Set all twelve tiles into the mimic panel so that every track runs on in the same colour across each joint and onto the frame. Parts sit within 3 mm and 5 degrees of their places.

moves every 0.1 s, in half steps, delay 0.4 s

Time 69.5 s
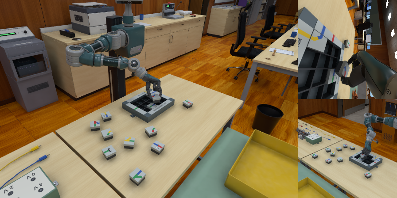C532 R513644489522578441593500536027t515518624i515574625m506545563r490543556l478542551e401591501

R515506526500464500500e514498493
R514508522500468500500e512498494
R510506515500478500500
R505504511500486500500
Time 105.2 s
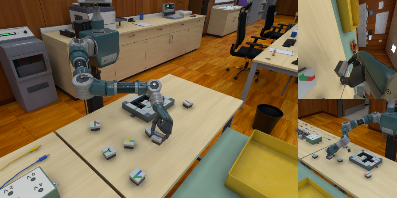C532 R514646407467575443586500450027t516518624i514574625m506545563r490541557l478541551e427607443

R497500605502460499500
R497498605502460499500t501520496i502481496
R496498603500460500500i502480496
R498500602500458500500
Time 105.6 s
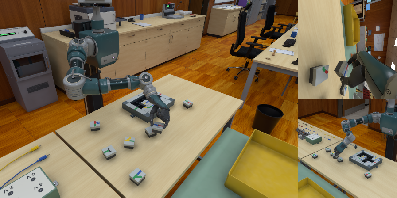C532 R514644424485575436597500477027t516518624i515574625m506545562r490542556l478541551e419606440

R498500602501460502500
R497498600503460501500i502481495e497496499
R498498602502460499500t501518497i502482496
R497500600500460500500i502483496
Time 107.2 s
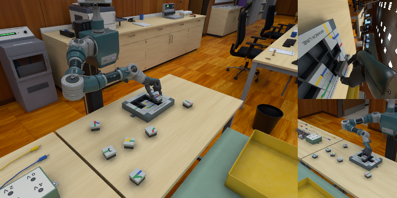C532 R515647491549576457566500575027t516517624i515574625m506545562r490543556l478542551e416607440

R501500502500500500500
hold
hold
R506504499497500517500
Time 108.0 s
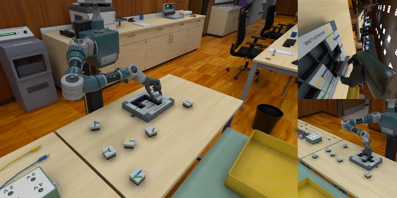C532 R516647491549576458565500576027t516518624i515574625m506545562r490543556l478542551e416606440

R506508504500500500500t501519496i503481496
R502506504500500487500
R494506501500500478500
R487510502502500477500t501521496
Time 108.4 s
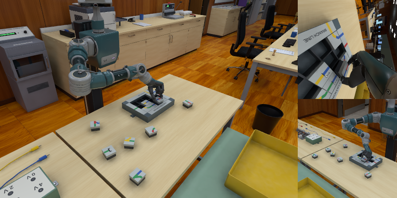C532 R517652490534583456562515577027t515518624i514574625m506545562r490543556l478542551e424601441

R487510502501500479500
R492506502
R496502502500500496500
hold
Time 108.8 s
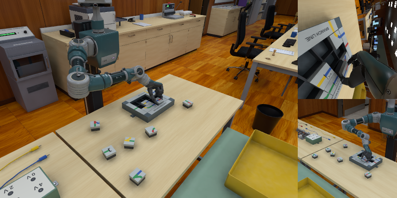C532 R517653490542580456564508577027t515517624i515573625m506545562r490543556l478542551e422604441

Rt501519497
hold
hold
Rt501518497i502483496
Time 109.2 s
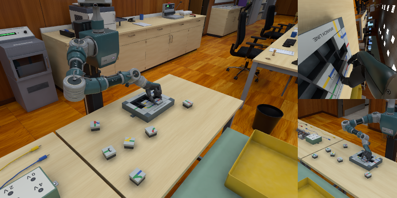C532 R516654490548576457564503577027t515518624i515574625m506545562r490543556l478542551e417609440

hold
Rt501517497
Ri502484497
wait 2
Rt500508499i501492499
R499498503t500499500i500499500
Ri500501500
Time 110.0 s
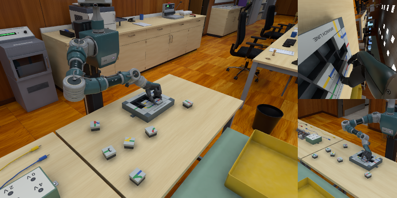C532 R516654490548577457564503577027t515518624i515574625m506545562r490543556l478542551e417609440

Rt500499500i500501500
Rt500498500i500502500
Rt500497500i500502500
Rt500493500i500508500m500499504r500498504l500499503
Ri500507500m500498507r500499503
Rt500497500m500499508r500498507l501498506
R502498504m500500506r500500504
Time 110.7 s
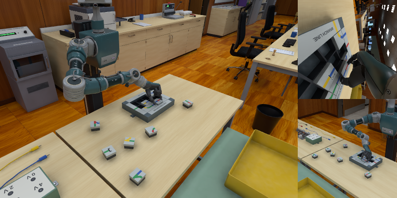C532 R516654490548577457564503577031t516515625i515577626m506545562r490543556l478542551e417609440

Rm500500505r500500504l500500503
Rr500500502l500500502
Rr500500502
hold
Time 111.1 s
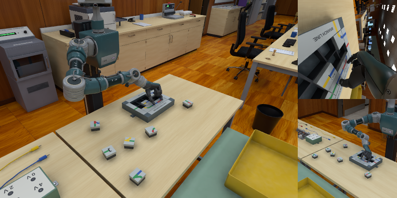C532 R516654490548577457564503577039t515509625i515584626m506543569r490541560l478540555e417608440

R498492501500502500500r500499501l501500501
R495478496500508500500
R490468485500516500500r500499501
R481468471500528500500
R472474454500536500500
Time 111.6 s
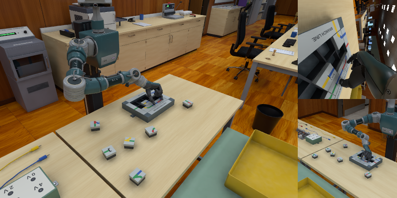C532 R516654490548577457564503577039t516509625i515584626m506543574r490541565l478539559e417608440

R464486438500540500500e459492490
R457496425500540500500
R456500422500540500500
R457500423500540500500
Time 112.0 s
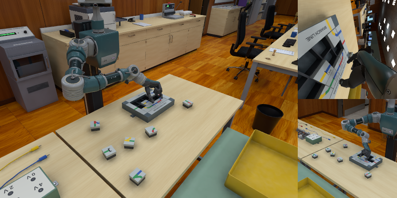C532 R514648487543577452572503569039t516509625i515584626m506543574r490540566l479539560e415607440

R458498422500540500500
R458500422500540500500
R458500422500540500500
R458498422500538500500e461484498
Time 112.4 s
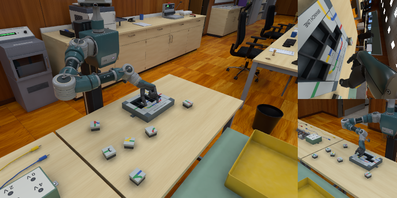C532 R505647472528577443589502546039t516509625i515584626m506543574r490540566l479539560e406606438

R456500422500538500500
R457498421500540500500
R457500421500540500500
R458498422500540500500
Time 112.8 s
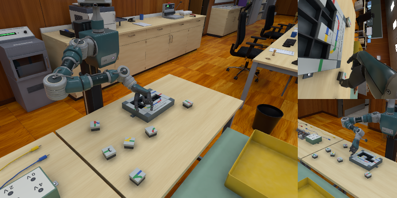C532 R496647455511577437598501520039t516509625i515584626m506543574r490540566l479539560e397606438

R457500421500540500500
R457498421500540500500
R457498419500540500500
R457498421500538500500e485490501
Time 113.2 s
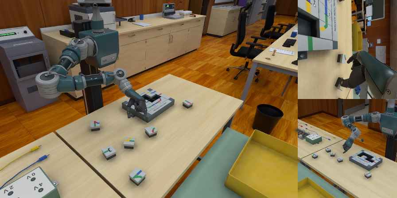C532 R486647438494578437600501492039t516509625i515584626m506543574r490540566l479539560e390603438

R457500421500538500500e489492501
R457502421498540501500e496496500
R460508426497540499500
R465510435499540498500
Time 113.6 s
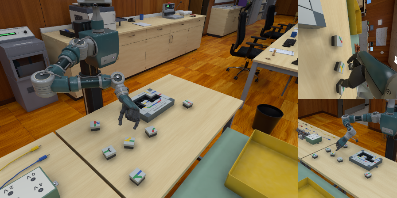C532 R477647421477578442593501464039t516509625i515584626m506543574r490540566l479539560e385603438

R470512446499538498500
R479510459500534500500
R486506473498524501500
R494502488498514501500
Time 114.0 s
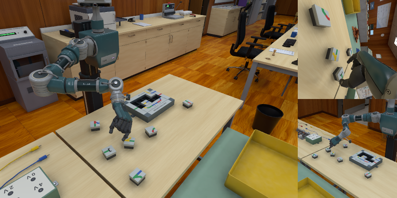C532 R467648405462578451579501439039t516509625i515584626m506543574r490540566l479539560e384602438

R496500497
R498498501500502500500
hold
R499498503
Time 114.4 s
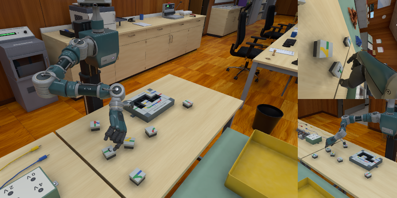C532 R462650396452578461563501422039t516509625i515584626m506543574r490540566l479539560e388603438

hold
hold
R496514500498502501500
R494530496497502504500
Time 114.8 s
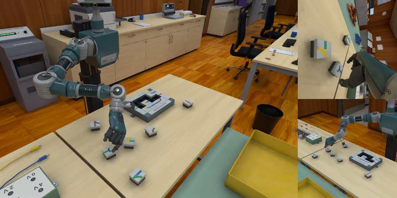C532 R461650395450578462561500421039t516509625i515584626m506543574r490540566l479539560e388604438

R494538496497502504500
R497532499t499502500i500498500
R499522503t499507500i500492500
R499512503t500511500i500489500
R499506503t500500499i500499500
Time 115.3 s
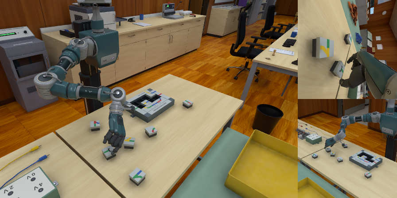C532 R461654394449577462560501420039t516509625i515584626m506543574r490540566l479539560e389605438

Rt501509499i501491499m500500499r500500499l500500499
Rt501521496i502480495m500500497r500500497l500500497
Rt503532491i504469490
Rt503531491m500500497r500500497l501501497
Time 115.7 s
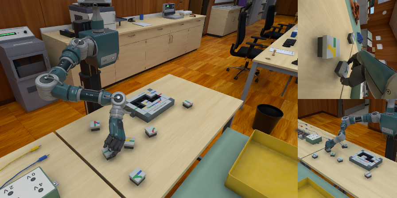C532 R460659394449577462560500420028t515516625i515576626m506543574r490540566l479539560e389607438

Rt503531491i504470491m500500497r500500497
R499494503t502529493i502472492m500500497l501501498
R499480503t502526493i502474493m500500497r500500497l500500498e501486497
R499462503t502523494i502477494m500500497l500500498
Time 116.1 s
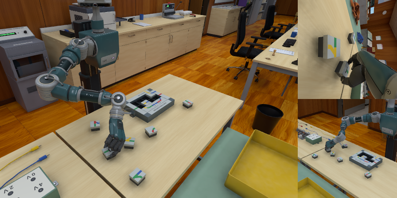C532 R460659394449577462560500420025t515518624i516574625m506543571r490540563l479539557e389607438

R500442504500498500500t501520496i503481496m500500497r500501497l500500498
R501436506500494500500t501517497i502483497m500500497l500501498
R500444513500482500500t501516497i502485497r500501498l500501498
R501464524500468500500t501515497m500501498r500501499
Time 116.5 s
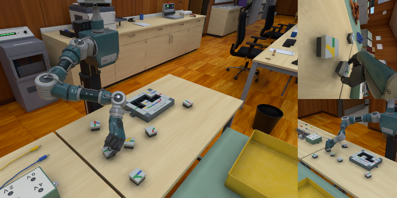C532 R460657394449577462560500420025t515518624i514574625m506543567r490540560l479540554e389606438

R502482535500460500500r500501499l500501499
R505492540500460500500t501517497i502483497m500501499r500501499
R505498545500460500500t501519496i502481496r500501499
R506498546500460500500r499501499
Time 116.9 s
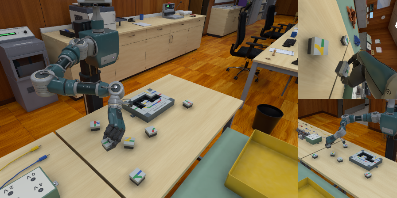C532 R461646395452577458567501425026t515518624i515575625m506544564r490541557l478541552e386602438

R504498547499460498500
R504498547499460498500
R503498546500460500500
R505500545502460499500
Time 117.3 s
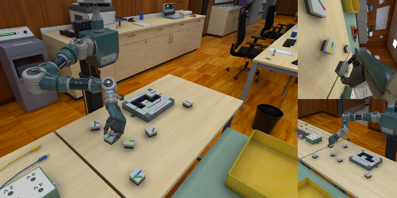C532 R462644403466577446585501448026t515518624i515575625m506545563r490542556l478542551e377599439

R505500545502460499500
R506498546500460500500
R505498545500460500500
R505498545502460499500
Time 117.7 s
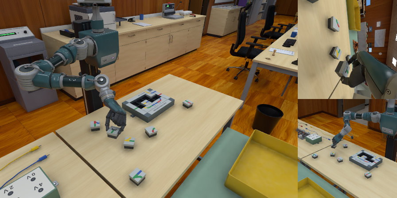C532 R464644411483577438597500474026t515518624i515575625m506545563r489543556l478542551e368597442

R505498545502458499500
R505498545500458500500
R504498543499460498500
R505498545499460498500
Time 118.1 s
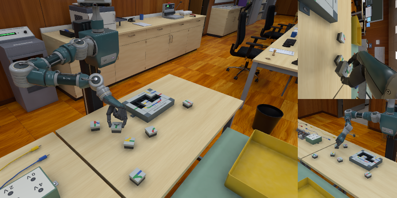C532 R466644420501577436600500502026t515518624i515575625m506545563r489543556l478542551e361595445

R504500543500460500500
R506500542500460500500
R506498542502460499500
R506498542502460499500
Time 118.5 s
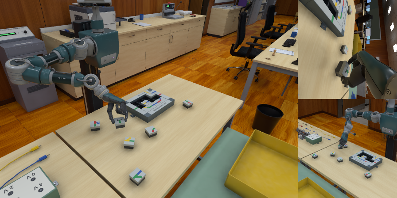C532 R468644429520577439595500531026t515518624i515575625m506545563r489543556l478542551e356593447

R506498542500460500500
R507498544500460500500
R508500543500458500500t500518496
R508500543500458500500
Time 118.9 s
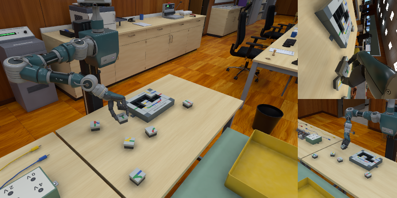C532 R469644438536577448582500557026t515518624i514575625m506545563r489543556l478542551e354591449

R508500543500460500500
R507498544500460500500
R507498541500458500500
R507498541498458501500
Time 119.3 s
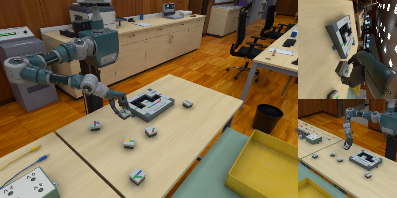C532 R471644446550577461562500578026t515518624i515575625m506545563r489543556l478542551e355592448

R508500543500460500500e530506485
R508498543500460500500
R509498540500460500500
R508500543500460500500
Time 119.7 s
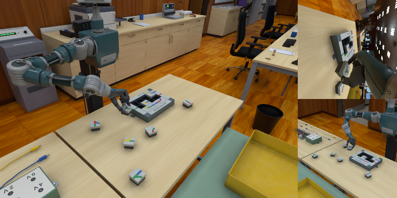C532 R473644455559577477537499593026t514518624i515575625m506545563r489543556l478542551e358594446

R510500542500460500500
R510498542498460501500
R509498540498460501500
R510500542500460500500t501519496
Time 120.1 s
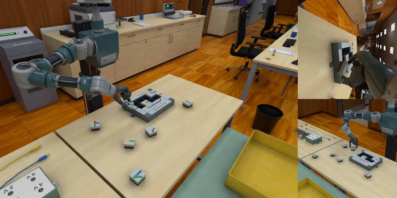C532 R475644464563577494509499600026t514518624i515575625m506545563r489543556l478542551e365595443

R510500542501460502500
R510500542501460502500
R511500539500460500500e561510492
R510500538500458500500e559506492
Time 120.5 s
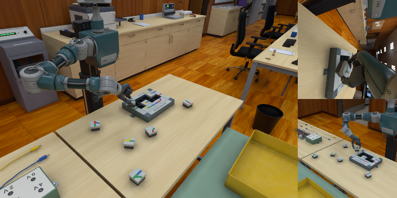C532 R477644472562577512481500598026t514518624i515575625m506545563r489543556l478542551e374599440

R509502536498458501500
R509506531498460501500
R508508525500464500500
R505508520500470500500
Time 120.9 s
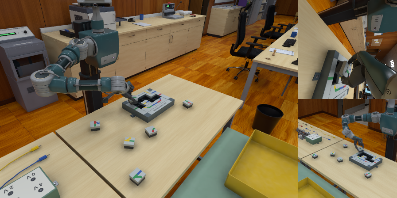C532 R479644481556577530453499588026t514518624i515575625m506545563r489543556l478542551e386602438

R502506513500478500500
R502504508498486501500
R501502506
hold
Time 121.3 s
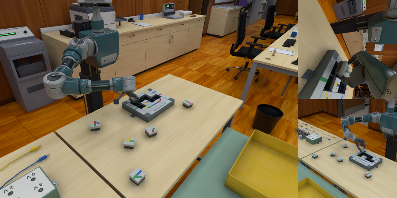C532 R481646487545577544431499572026t514518624i515575625m506545563r489543556l478542551e399604437

R499500503499500498500
hold
R499498503500500500500
hold
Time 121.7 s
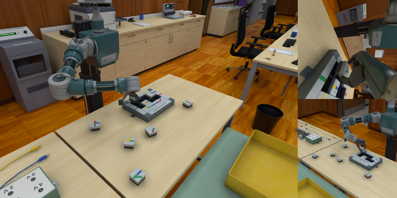C532 R481647488541578548425499566026t514518624i515575625m506545563r489543556l478542551e404605438

R500500504497500499500
R503508505484500499500
R505518509470498499500
R505524509471498501500
R504526507480500501500e513490500
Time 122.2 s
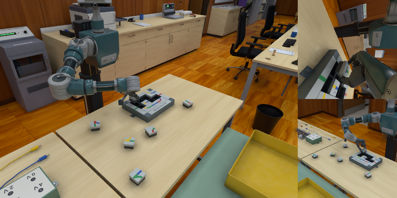C532 R481647488541578548425499566026t514518624i515575625m506545563r489543556l478542551e404605438

R501518506e504496500
R498508510500500500500
R496506506512500501500
R499506498521500501500
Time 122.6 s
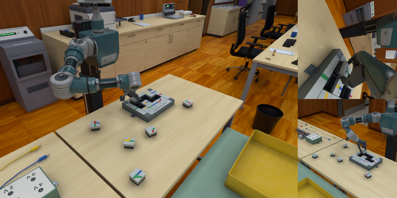C532 R482651489541585535424510564026t514518624i515575625m506545563r489543556l478542551e406604438

R501508493523500502500
R500506491521500501500
hold
R500500500504500500500
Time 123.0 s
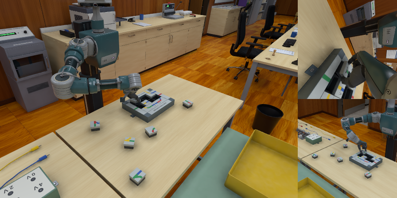C532 R482653489541584537424508565027t514518624i515574625m506545563r489543556l478542551e407604438

hold
hold
Rt501515498i502487498
R499498503t501505499i501495499
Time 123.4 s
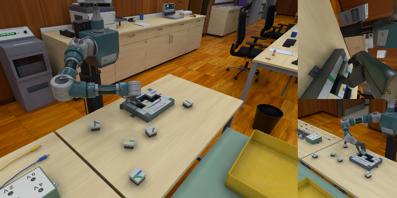C532 R482654488540579546424500565027t514518624i515574625m506545563r489543556l478542551e405607438

Rt500499500i500501500
Rt500499500
Rt500498500i500501500
Rt500498500i500502500
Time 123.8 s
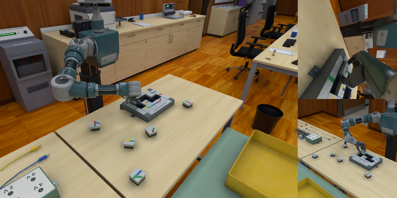C532 R482654488540579547424500565027t514518624i515575625m506545563r489543556l478542551e406607438

Rt500495500i500506500m500500502r500499501l500499501
Rt500494500i500508500m500499506r501497503l500500503
Rr500498506l500499504
Rt501498500i500502500m500500506r500499504l501498506
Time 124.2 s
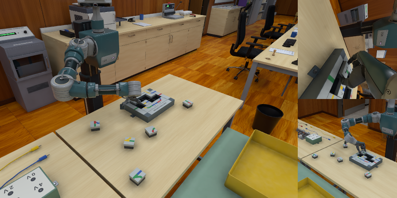C532 R482654488540579547424500565030t514515624i515577625m506545563r489543556l478542551e406607438

Rm500500506r500500503
R497490499500502500500r500501504l500500502
R493476495498504501500l500500502
R480466483498510501500m500500501r500500502
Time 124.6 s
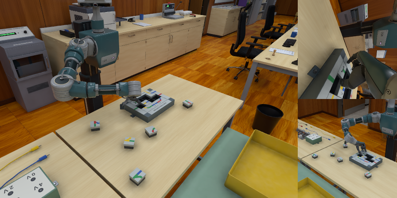C532 R482654488540579547424500565039t514510624i515584625m506544568r490540560l478541554e406607438

R465466471496516502500r500500502
R447474453497520504500l501499501e421472495
R433484440497520504500r500500501e411474501
R426492430497520504500e403476507
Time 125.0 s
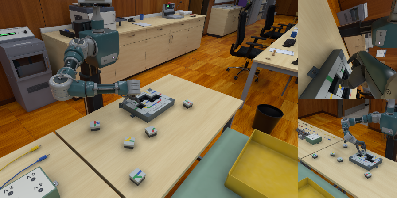C532 R481651487541579545426500567039t515509624i515584625m506544574r490541564l478540558e404606438

R424498429497520504500e403476513
R424500429497522504500
R424500429497522504500
R424500429497520504500
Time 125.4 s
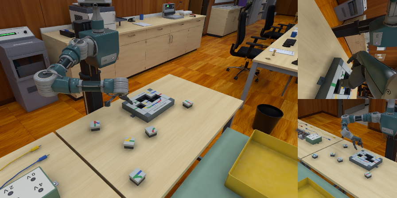C532 R470646476545581538436500577039t515509624i515584625m506544574r490540566l479539560e390601437

R425500428498520505500
R429504431496522506500
R431508434496522506500
R438512444498520505500
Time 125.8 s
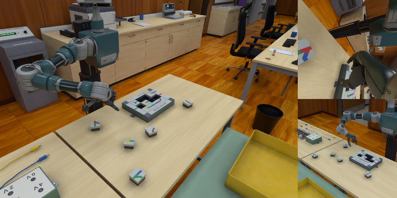C532 R454646460549582529448500586039t515509624i515584625m506544574r490540566l479539560e371597441

R450512454497520504500
R463510467497518504500
R477508480497514504500
R487504491499508503500
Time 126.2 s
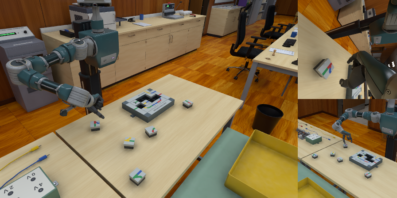C532 R439648445549584520462500593039t515509624i515584625m506544574r490540566l479539560e358593446

hold
R498498501
hold
hold
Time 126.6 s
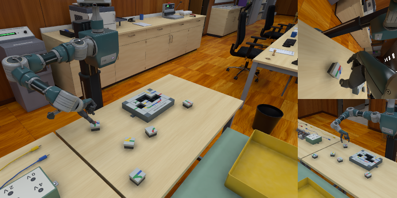C532 R432650439550586514473500596039t515509624i515584625m506544574r490540566l479539560e352591450

R502502504
R506518504
R511534504497500499500
R511538504
R506532504t500503500i500497500
R502522504t500509500i500492500
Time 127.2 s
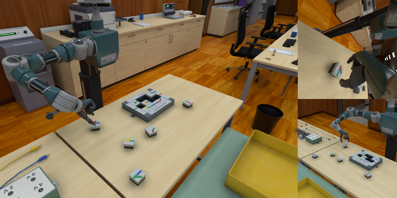C532 R432650438549586514473500596039t515509624i515584625m506544574r490540566l479539560e352591450

R499514503t500501500i500499500
Rt500509499i501491499m500500499r500500499l500500499
Rt500501500i500497500m500500501r500499500l501500500
Rt500503500i500495500m500500501r500500501l501500500
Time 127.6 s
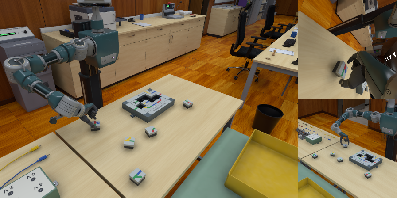C532 R434657438550586513473501596039t515510624i515583625m506544574r490540566l479539560e354592448

Rt500507500i500492499m500500499r500501500
Rt501520497i502480496m500500497r500500497l500500498
Rt503531492i504470491m500500497r500500497l500500497
R499496503m500500497r500500497
